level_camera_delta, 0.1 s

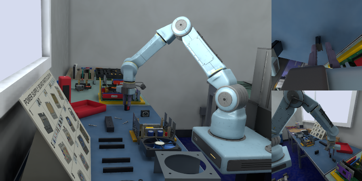R -19 373 1375, 0 100 0, -74 0 67, 22. Base. Camera 411, 1 21 98, 100 -6 0

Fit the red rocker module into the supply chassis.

R500500500500500500478 B500500500
